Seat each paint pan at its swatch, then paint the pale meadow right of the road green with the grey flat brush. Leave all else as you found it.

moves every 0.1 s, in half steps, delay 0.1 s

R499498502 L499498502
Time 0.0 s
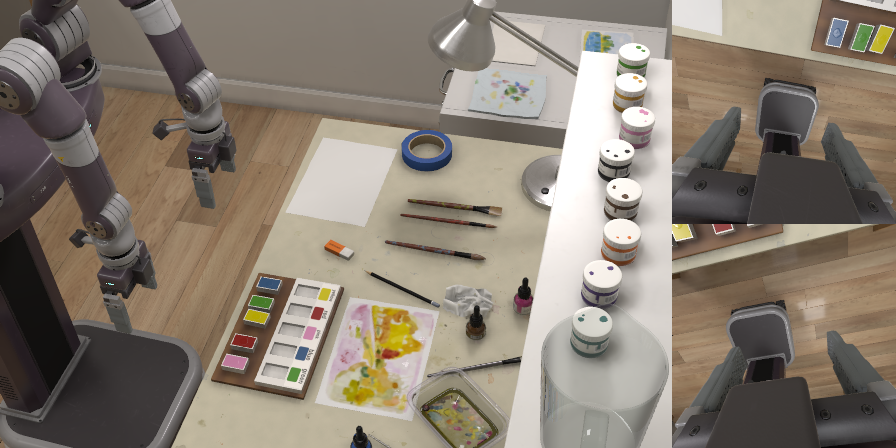C546 R384836536500600500469500405094e366712543 L416826601499600501469500405094e387709623

B503500500
B511500500
L500500500 B523499500
B534498500
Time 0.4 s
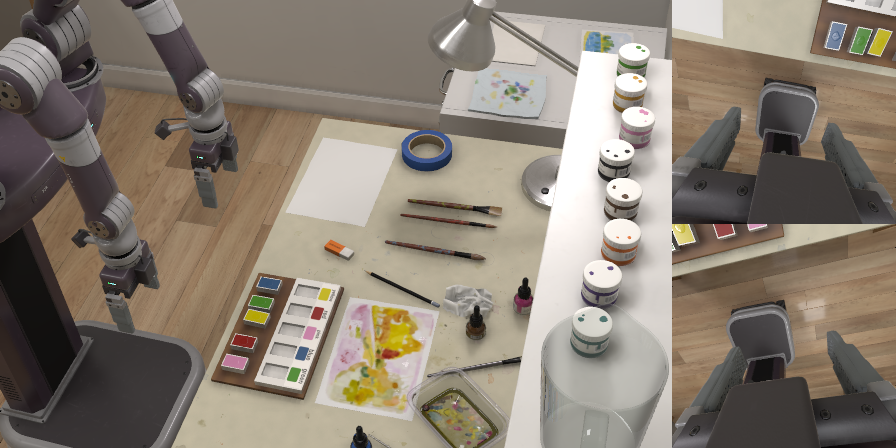C546 R386835535500600500469500405094e368712543 L418826601500600501469500405094e389709622

B543498500
B551498500
B556497500
B559497500
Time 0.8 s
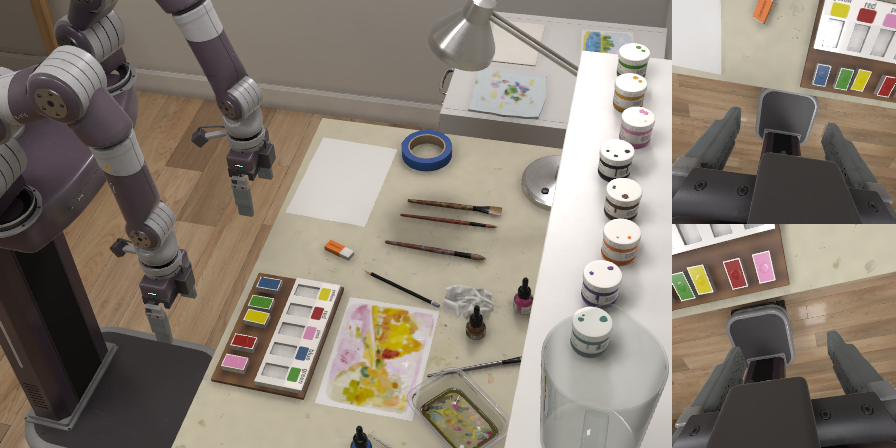C546 R406836528500600500469500405094e385712537 L438826593499600501469500405094e406709616

B560498499
B559498499
B555497500
B551498500
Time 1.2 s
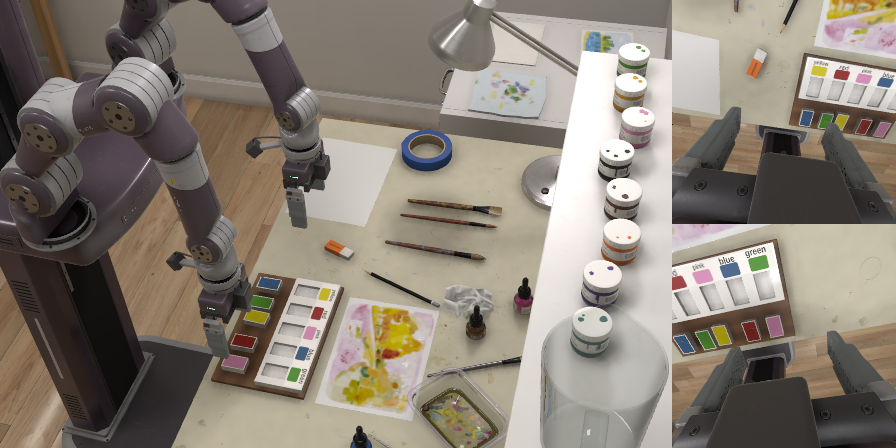C546 R431836519500600500469500405094e410712528 L463826584499600501469500405094e431709606

B543498500
B534498500
B523499500
B512500500
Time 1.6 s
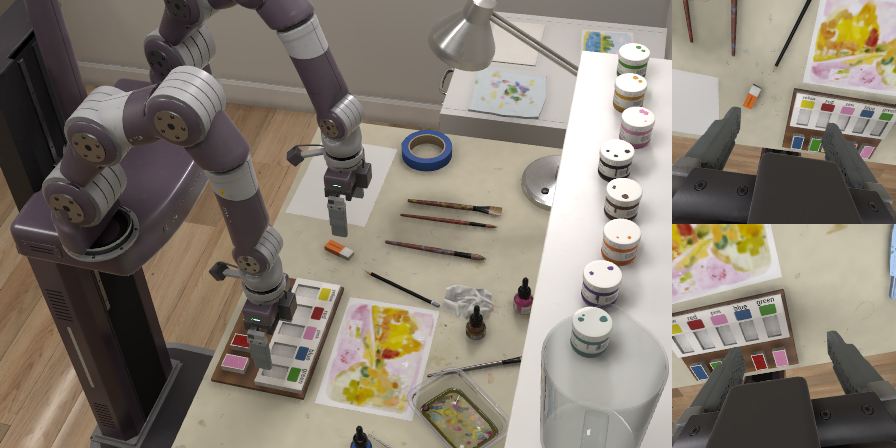C546 R447836512499600500469500405094e428711521 L480826578499600501469500405094e448709600

hold
hold
hold
hold
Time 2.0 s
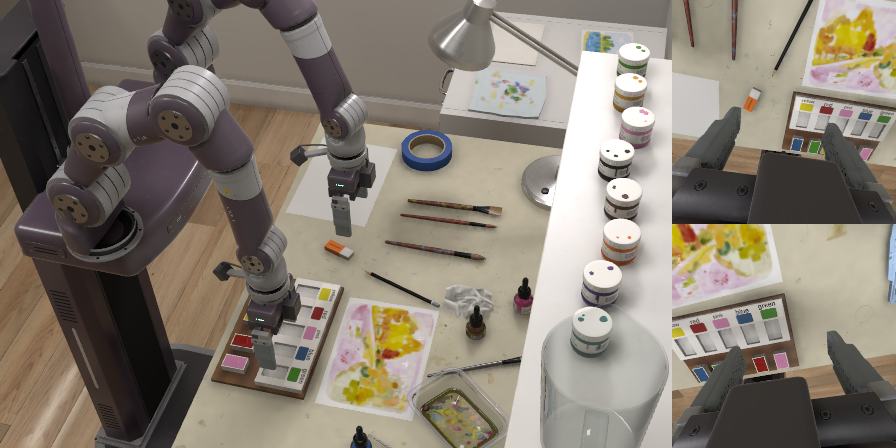C546 R448835512500600500469500405094e431711520 L480826578499600501469500405094e451709599

hold
R491508506500500500460 L503498502498504499500
R474518516500500500460 L503496507495510497500
R458536529500498500461 L509494511492520494500
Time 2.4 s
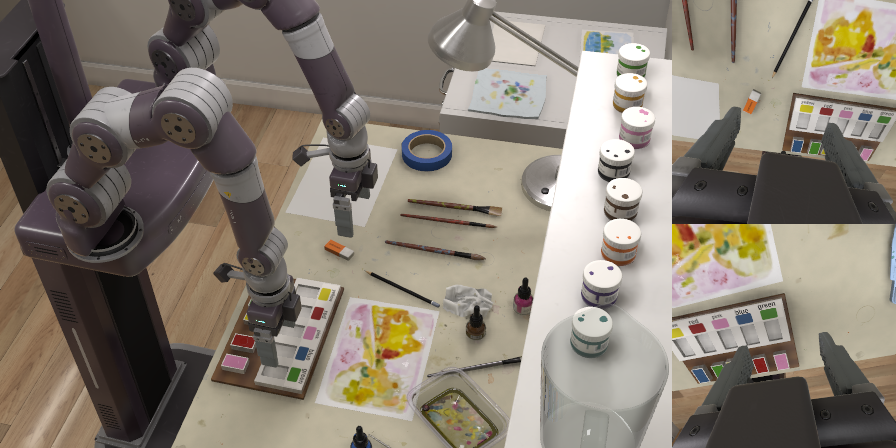C546 R447837513500600500469500405061e431712520 L481826578500600500467500406094e452709599

R446550535 L517492514490526493500
R438560540500498500500 L521492515489530492500
R437562541 L522490513490532490500
R436564536500498500500 L520490514488532489500
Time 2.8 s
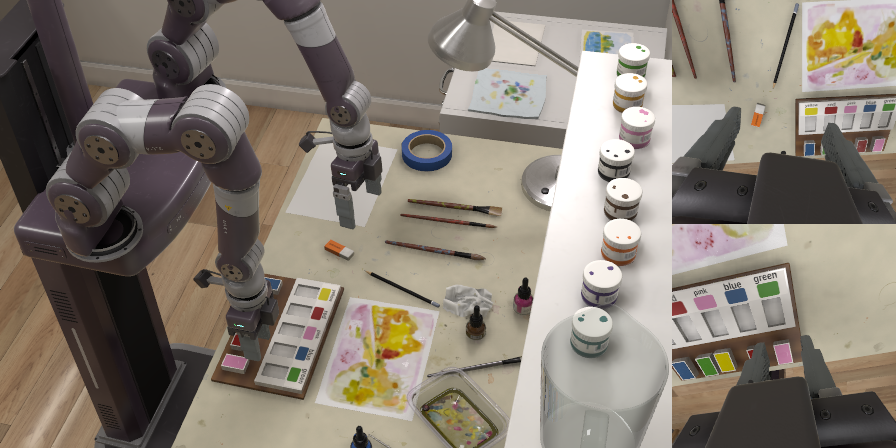C546 R436849521499600500470500405038e436721521 L485825580504600491448494415094e452708603

R440562526 L518492513487532491500
R456546518 L520492514489532492500
R473530511 L520490514490534490500
R488514504500498500500 L519490515488532489500
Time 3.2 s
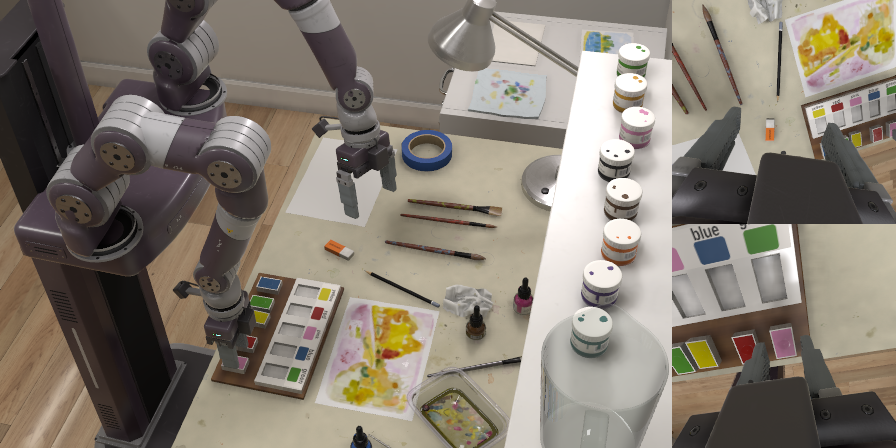C546 R425862526499600500471500404038e443736522 L490823583507598480429491430094e453708609

L519490515487532491500
L517490514489532492500
L518490513489534492500
L518492513487532491500
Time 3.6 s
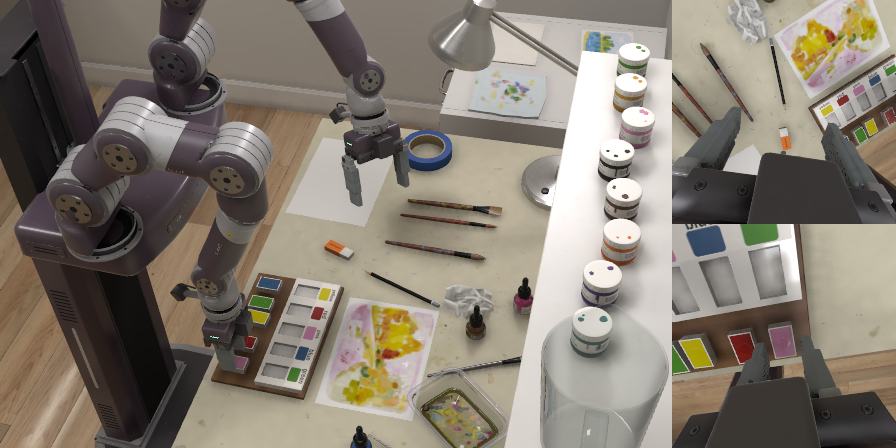C546 R424863527499600500472500404038e443739522 L494821586507595469414490451094e453709615

R497498500 L517492514488532489500
R497498500 L515490513490532490500
L515490513489532492500
L517490514487532491500
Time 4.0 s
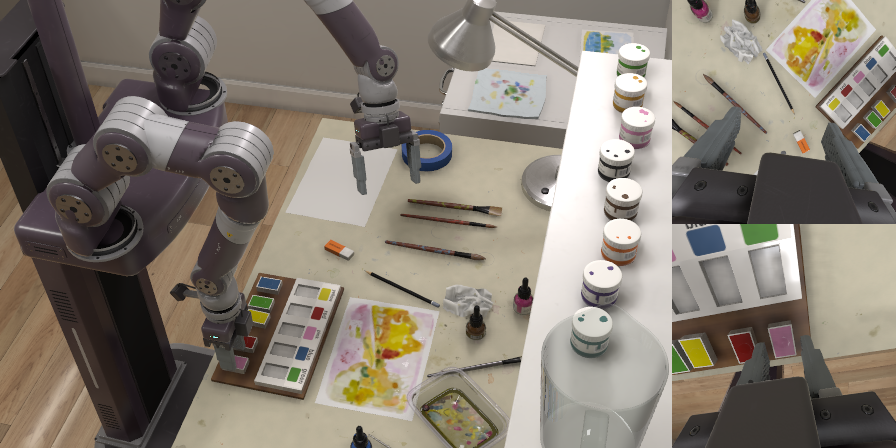C546 R424863527499600500472500404038e443739522 L499819588504591459404493474094e454712620

L517490514487532491500
L515490513489530492500
L514492512490528493500
L509494509492522494500
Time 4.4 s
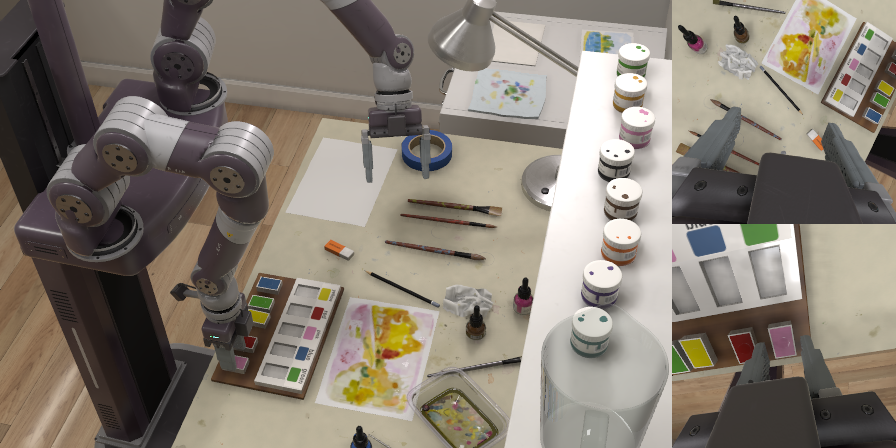C546 R424863527499600500472500404038e443739522 L503818591498586450400497499094e458715625

L505496506495512497500
L502496504498506496500
hold
hold
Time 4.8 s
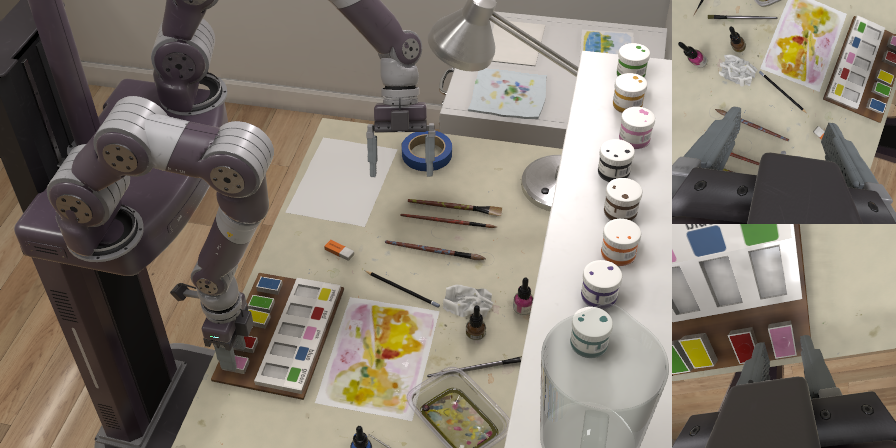C546 R424863527499600500472500404038e443739522 L504817592496585447400500508094e460717627

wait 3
L496498499
R497498500
hold
hold
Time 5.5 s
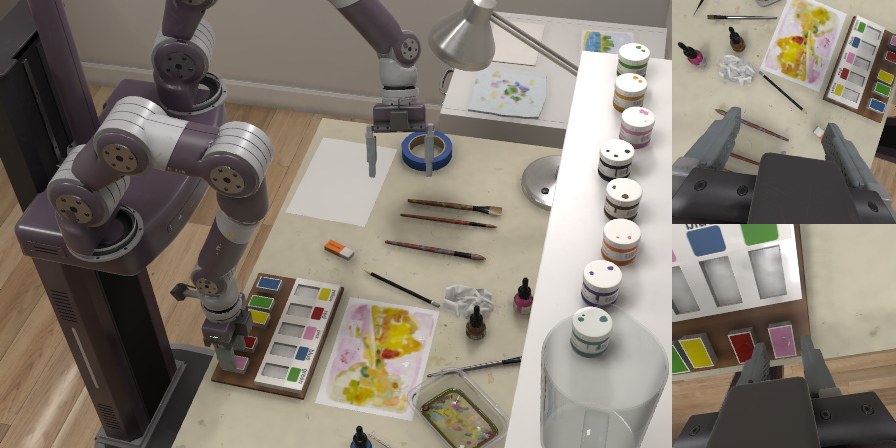C546 R424863527499600500472500404038e443739522 L504817592496585447400500508094e459717627

hold
R499510502500500497500
R499522502
R499526502
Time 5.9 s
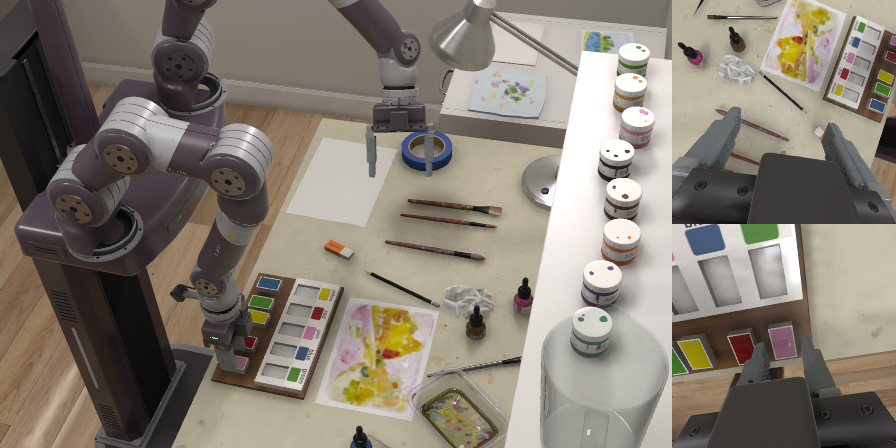C546 R424864527500600500472500404038e443740522 L504817592496585447400500508094e459717627

R497524500
R497514500
hold
R497500500 L497496500
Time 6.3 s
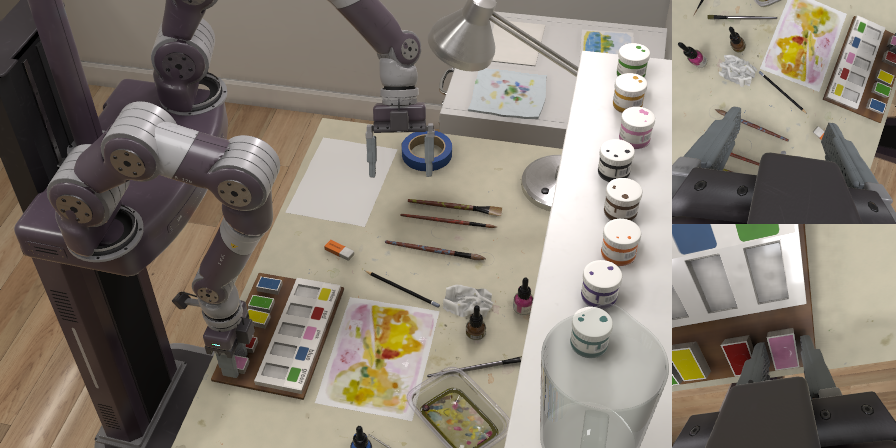C546 R424869527500600500472500404038e445745522 L504817592496585447400500508094e459717627

R497500500500500500483
hold
hold
hold
R500494500500500500492
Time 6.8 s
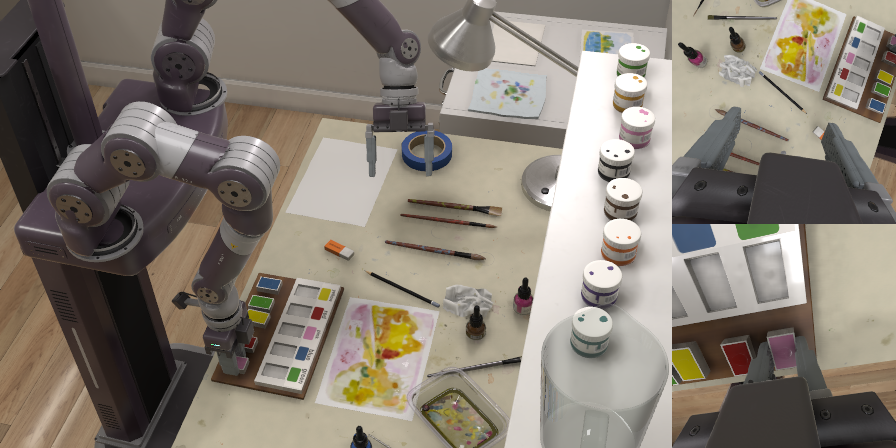C546 R424869527500600500472500404027e445746522 L504817592496585447400500508094e459717627

R500480500
R502466501
R515462513
R533468526
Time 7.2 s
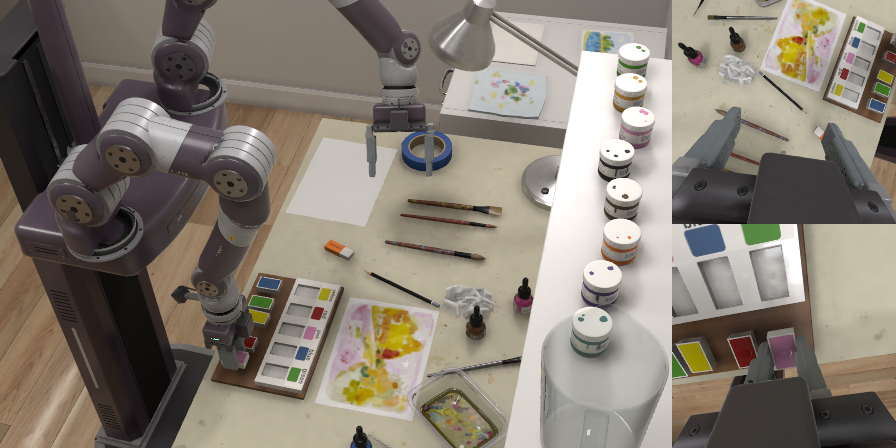C546 R425864527500600500472500404027e444741522 L504817592496585447400500508094e459717627

R553482539
R565496550
R570500554501500498500
R569502551
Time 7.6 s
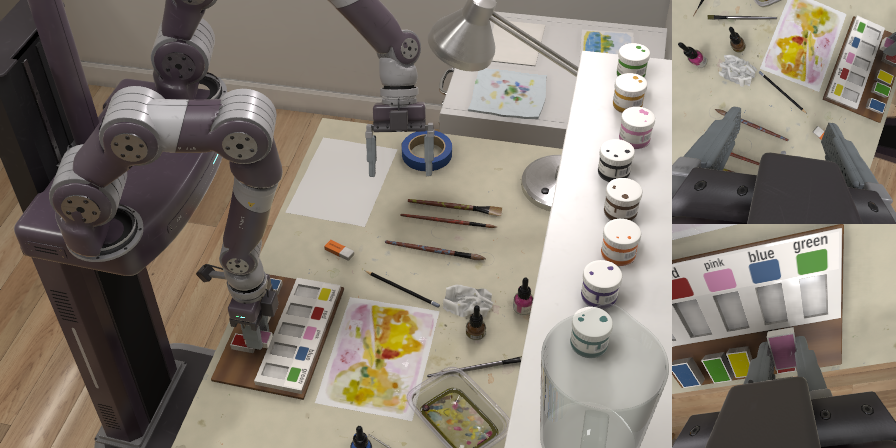C546 R438861537500600499472499404027e445734535 L504817592496585447400500508094e459717627

R557504540
R543508530
R523514516
R507516505
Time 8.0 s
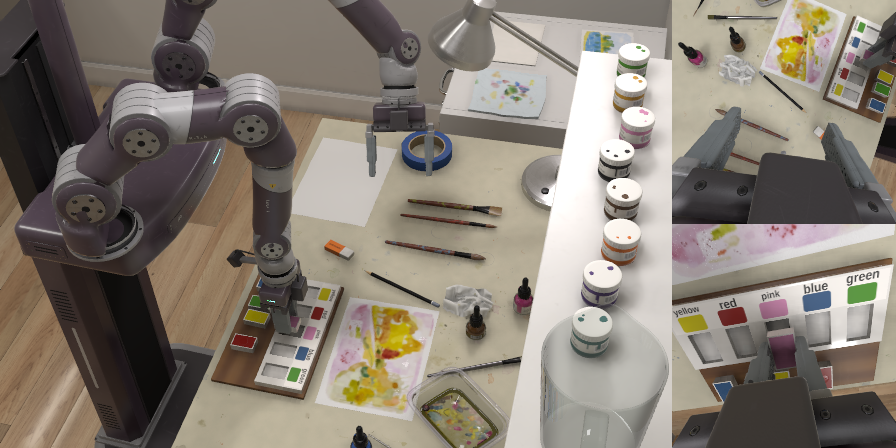C546 R449862545500600500471500404027e447735545 L504817592496585447400500508094e459717627

R498510499
hold
hold
R497502500
R499504502
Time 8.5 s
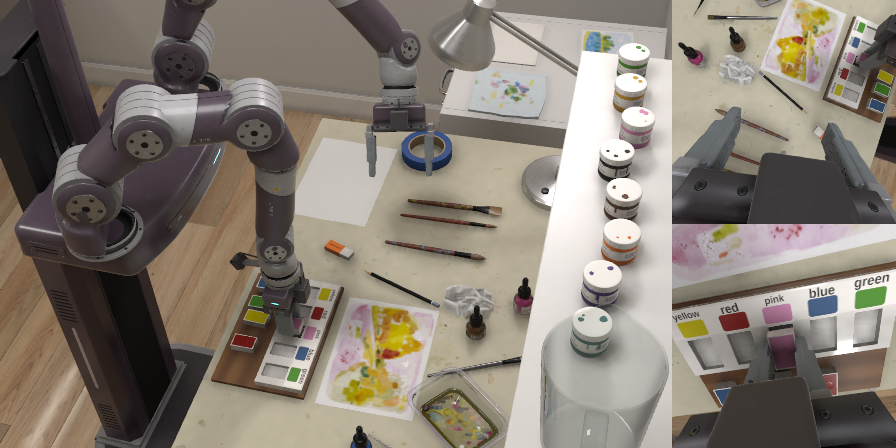C546 R450864545500600500471500404027e448737545 L504817592496585447400500508094e459717627

R500506500
R498508499
R498510499
R498510499
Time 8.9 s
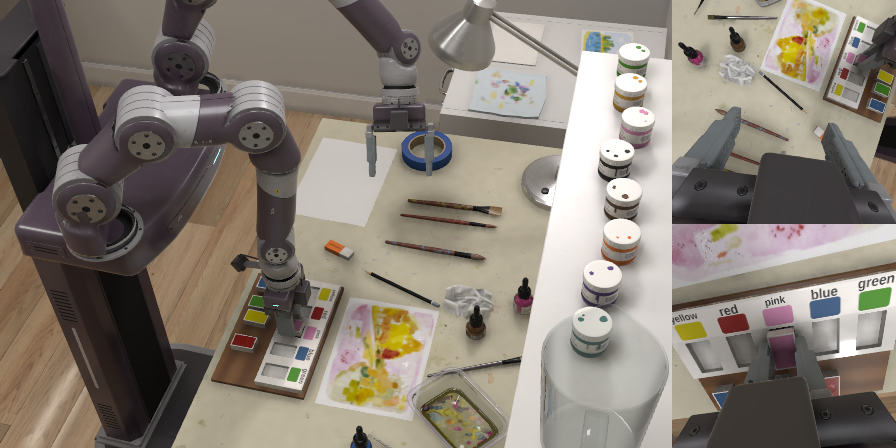C546 R450866545500600500471500404027e448739546 L504817592496585447400500508094e459717627

hold
R497500500500500500510
R497500500500500500509
R500496500
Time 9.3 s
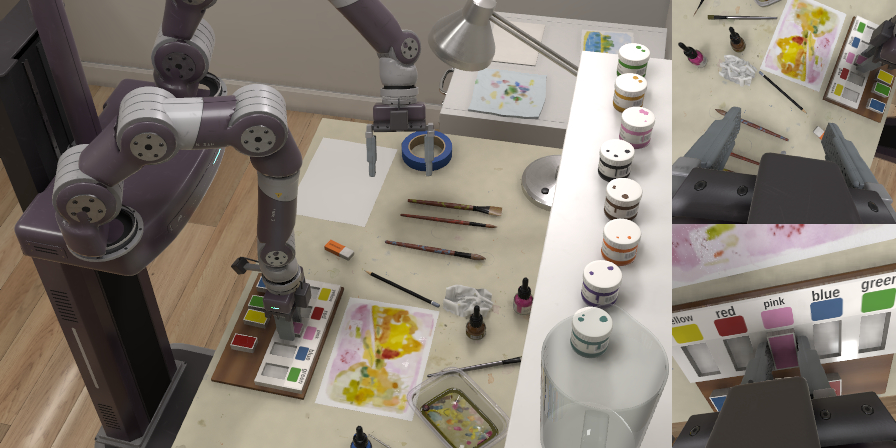C546 R450867545500600500471500404037e449740546 L504817592496585447400500508094e459717627

R500480500
R494468498
R468472490
R440482480
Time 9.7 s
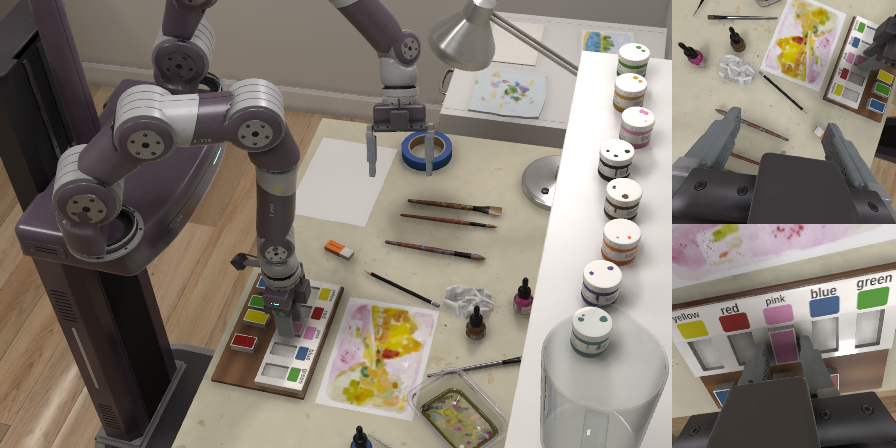C546 R449864545500600500471500404036e448737546 L504817592496585447400500508094e459717627

R420494476
R412502473500500500503
R430504478
R456502486
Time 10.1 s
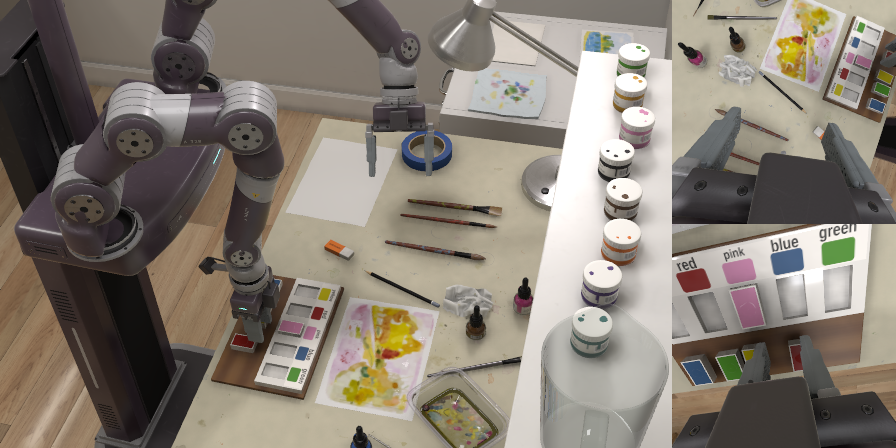C546 R434862540500600500472500404039e445736541 L504817592496585447400500508094e459717627

R477500494
hold
hold
hold
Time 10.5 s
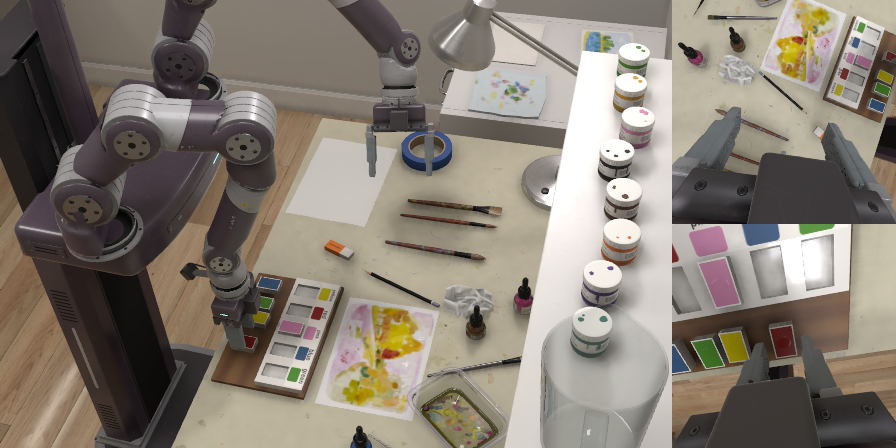C546 R428863539500600500471500404039e445738539 L504817592496585447400500508094e459717627

R498510499
R497522500502500501500
R497526500
R497526500
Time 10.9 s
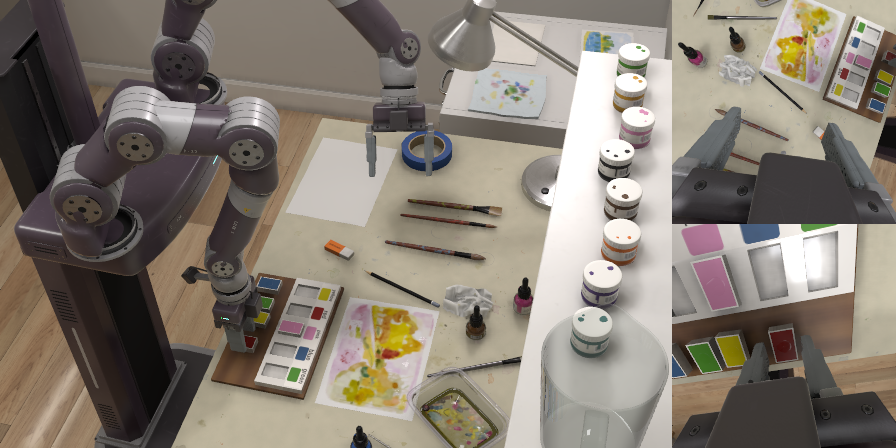C546 R428866539500600500471500404039e446741539 L504817592496585447400500508094e459717627

R499514502500498500500
hold
R498498499
R498500499500500500482
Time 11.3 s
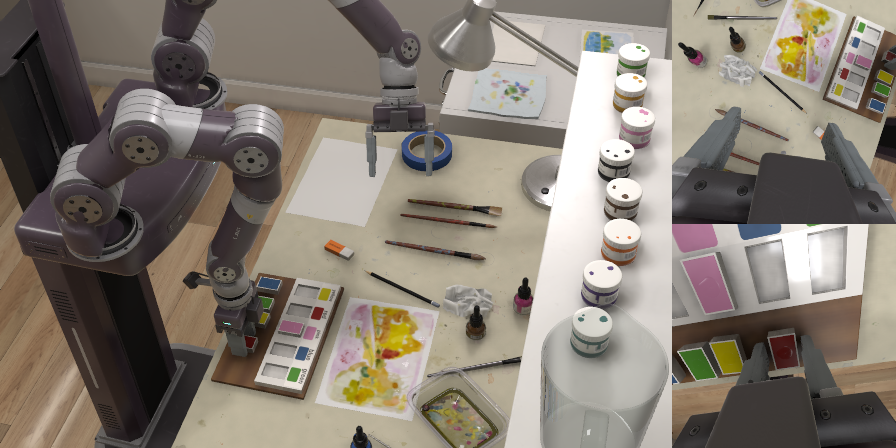C546 R428869539499600500472500404039e447745539 L504817592496585447400500508094e459717627

hold
hold
hold
hold
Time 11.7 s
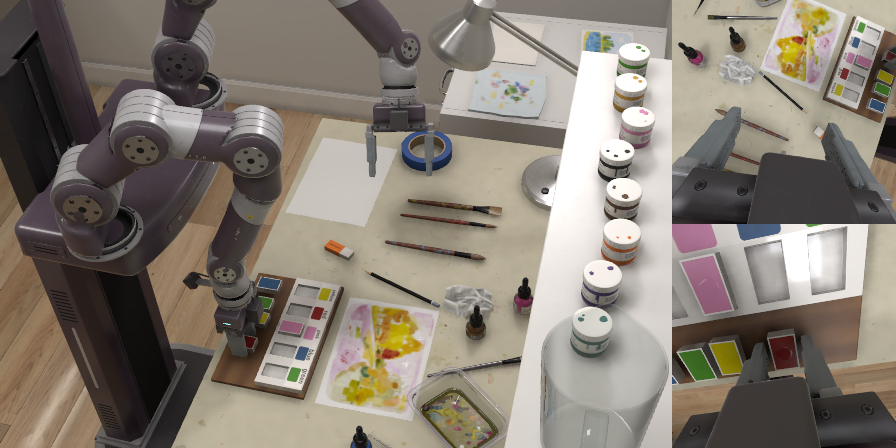C546 R428869539499600500472500404038e447745539 L504817592496585447400500508094e459717627

hold
R498496499
R498480499500500500492
R502464501
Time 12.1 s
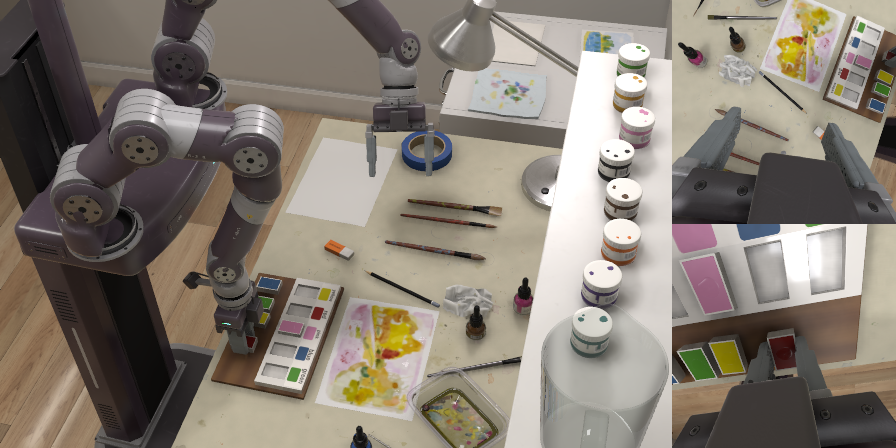C546 R428868539499600500472500404027e447745539 L504817592496585447400500508094e459717627

R515462513
R535470527
R555484541
R568496550
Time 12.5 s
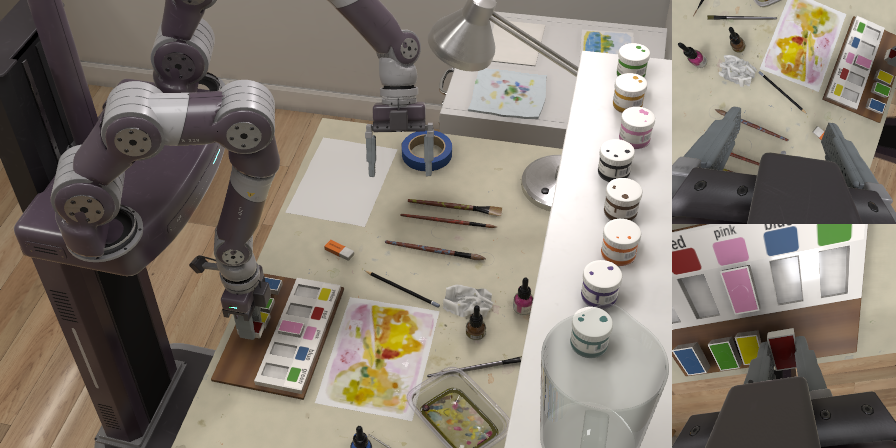C546 R433861543499600500472500404027e445736543 L504817592496585447400500508094e459717627

R571500552
R568502550
R555504541
R540508530
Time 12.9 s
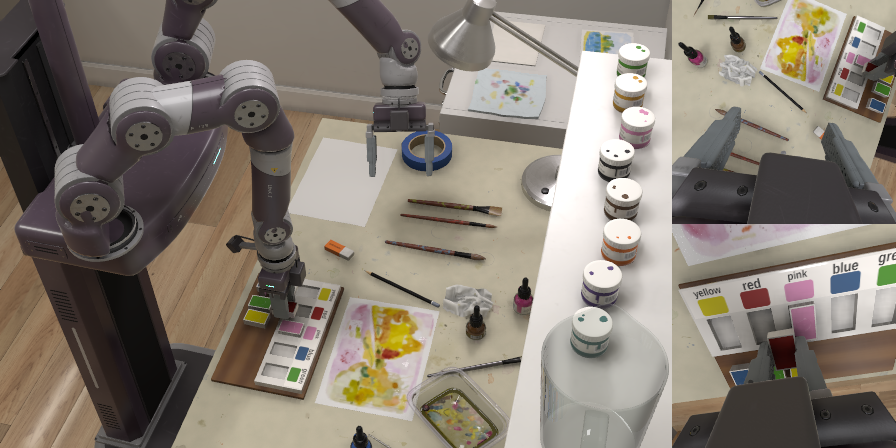C546 R449861554499600500472500404027e445734553 L504817592496585447400500508094e459717627

R521514515
R507516505
R500510500
hold
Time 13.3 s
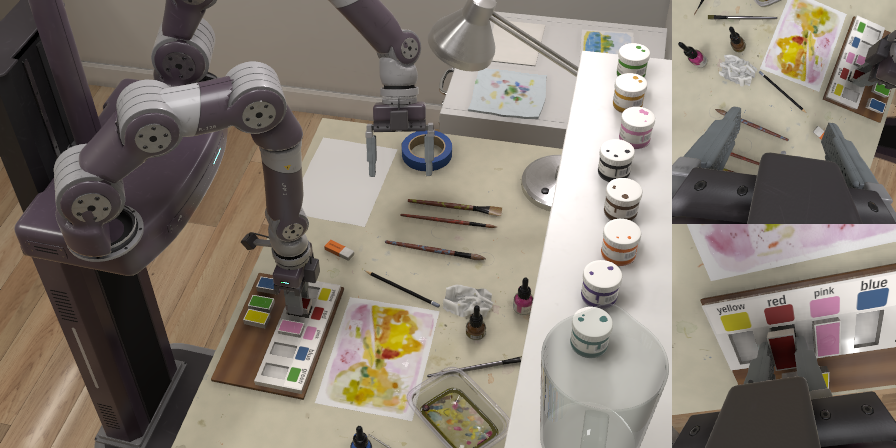C546 R454864557499600500472500404027e447737556 L504817592496585447400500508094e459717627

hold
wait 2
R498500499500502500500
R497500498500504500500
R497504498
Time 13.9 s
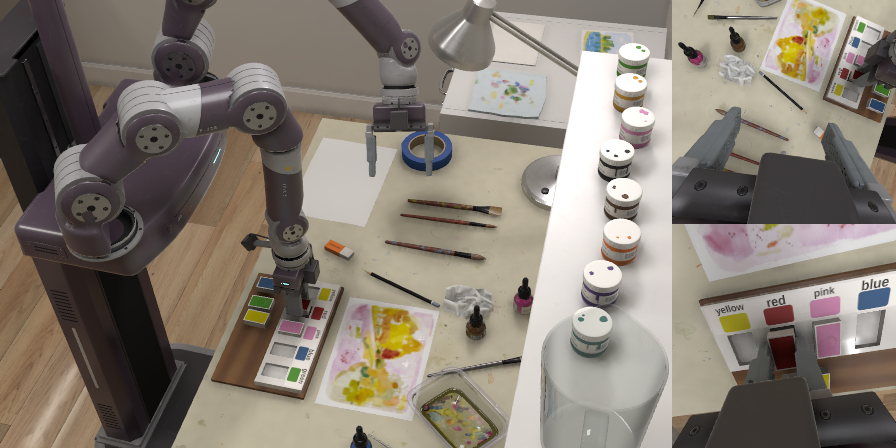C546 R454865557499600500471500404027e448738556 L504817592496585447400500508094e459717627

R498508499
R498510499
R498510499
R498506499
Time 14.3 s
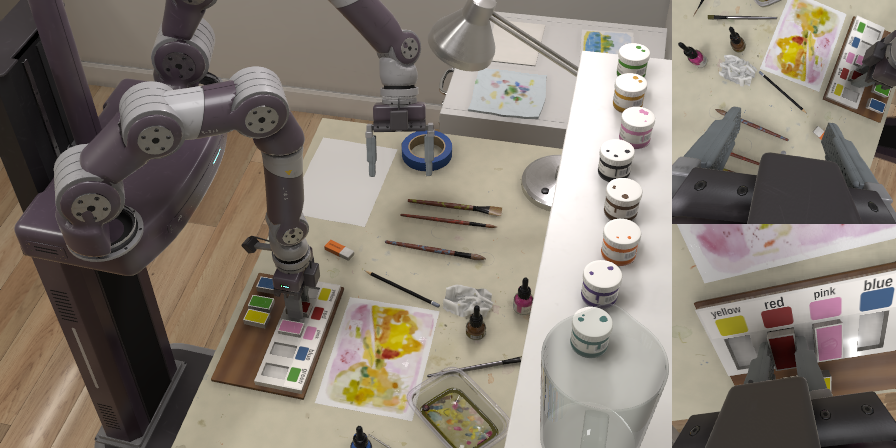C546 R453867557499600500471500404027e448740556 L504817592496585447400500508094e459717627

R498500499500500500510
R498498499500500500509
hold
hold
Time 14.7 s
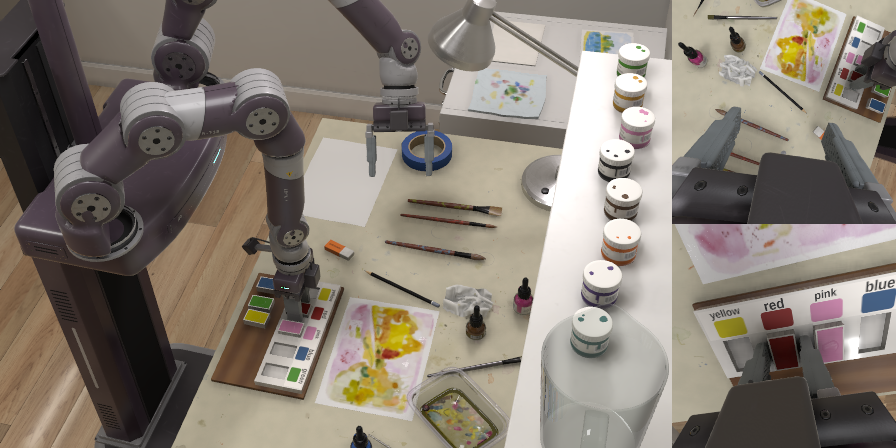C546 R454867557499600500471500404036e448741556 L504817592496585447400500508094e459717627

R497496500
R497482500
R495468504
R478472521
R456482542
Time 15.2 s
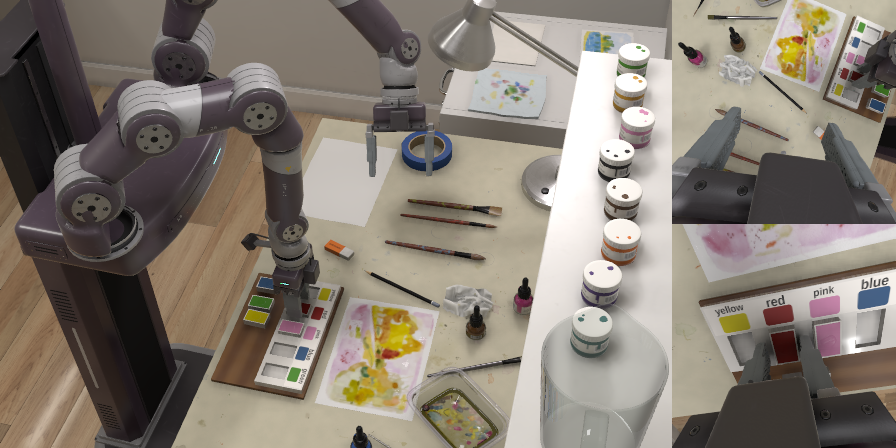C546 R453864557499600500471500404036e447737556 L504817592496585447400500508094e459717627

R442494559
R437504566500498497503
R450506551
R465502532
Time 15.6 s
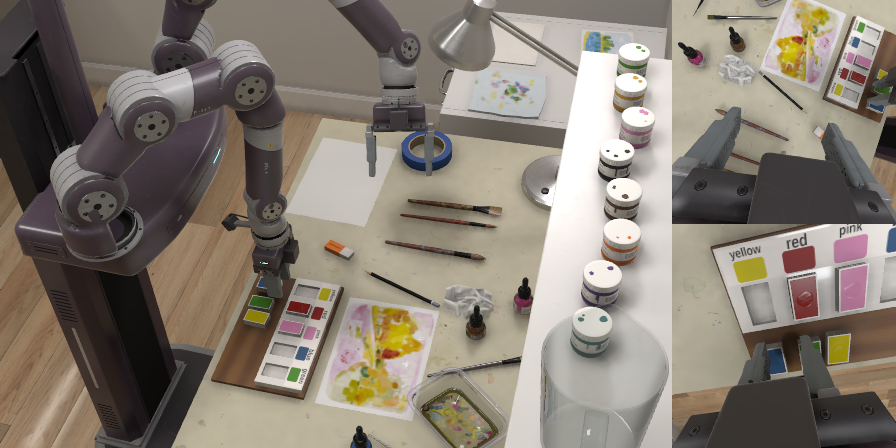C546 R443862570500600500471500404039e441735570 L504817593496585447400500508094e459717627

R484500516
R495500504
hold
hold
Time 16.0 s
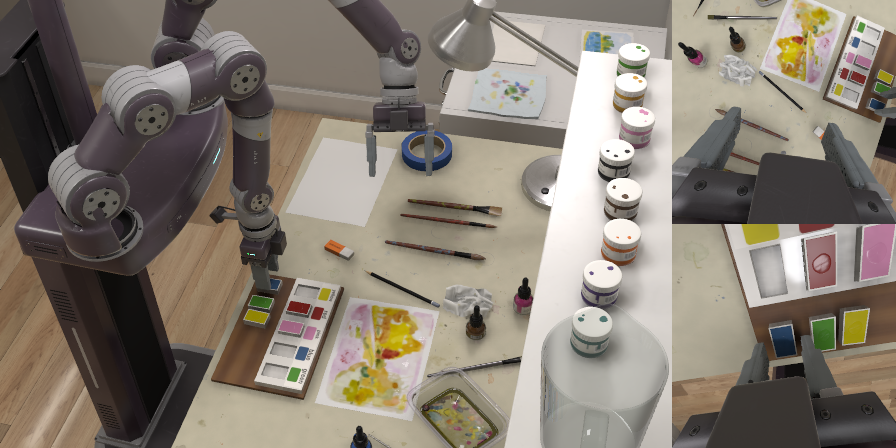C546 R438863574500600500471500404039e438736575 L504817592496585447400500508094e459717627

R498510499
R497522500
R497526500
R498522499502500501500
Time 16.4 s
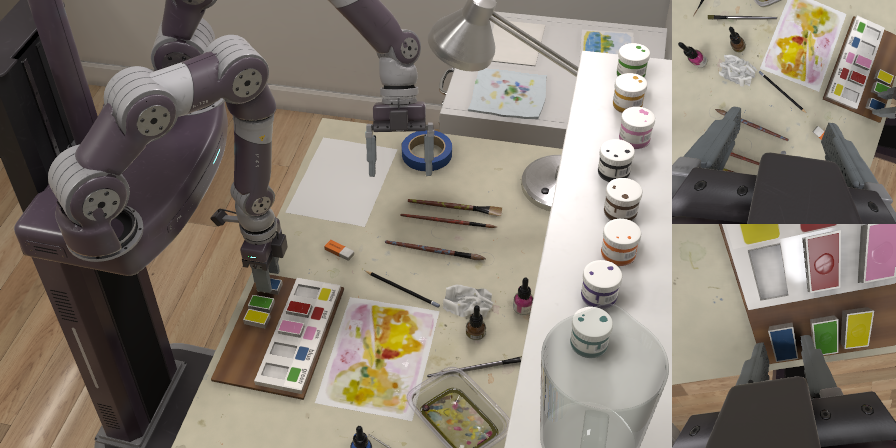C546 R438865574500600500471500404039e439738575 L504817593496585447400500508094e459717627

R497514498
hold
hold
R498498499500500500482
